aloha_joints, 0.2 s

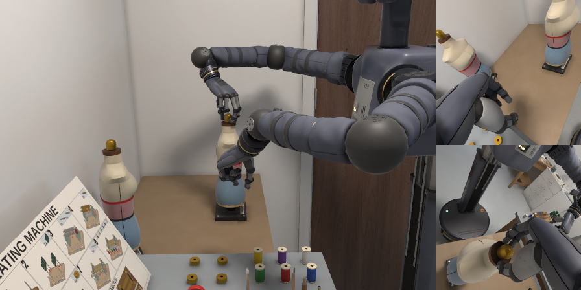R joints 98 47 -93 81 132 -99 -97, 492 -236 356, 0 1 -100, -70 72 0, 33, tips 15 23 124, 23 71 125, 6 70 125, -10 40 66, -21 39 60. L joints 84 59 -93 122 75 -46 37, 460 121 262, -15 -21 -97, -82 57 0, 10, tips 14 -29 124, 15 -65 126, 6 -44 74, -10 -40 66, -21 -39 60. Torso joints 716. Base. Camera 488 1152 680, 3 -96 -29, -100 -2 -3
[1.469, 1.038, -1.619, 2.131, 1.315, -0.809, 0.637, 0.11, 0.014, -0.029, 0.124, 0.015, -0.065, 0.126, 0.006, -0.044, 0.074, -0.010, -0.040, 0.066, -0.021, -0.039, 0.060, 1.714, 0.828, -1.629, 1.408, 2.306, -1.734, -1.691, 0.34, 0.015, 0.023, 0.124, 0.023, 0.071, 0.125, 0.006, 0.070, 0.125, -0.010, 0.040, 0.066, -0.021, 0.039, 0.060, 0.716, 0.000, 0.000, 0.000]

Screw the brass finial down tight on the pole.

[1.469, 1.038, -1.618, 2.131, 1.315, -0.809, 0.637, 0.11, 0.014, -0.029, 0.124, 0.015, -0.065, 0.126, 0.006, -0.044, 0.074, -0.010, -0.040, 0.066, -0.022, -0.039, 0.059, 1.713, 0.815, -1.628, 1.403, 2.295, -1.755, -1.712, 0.34, 0.015, 0.023, 0.124, 0.023, 0.071, 0.125, 0.006, 0.070, 0.125, -0.010, 0.040, 0.066, -0.021, 0.039, 0.060, 0.716, 0.000, 0.000, 0.000]
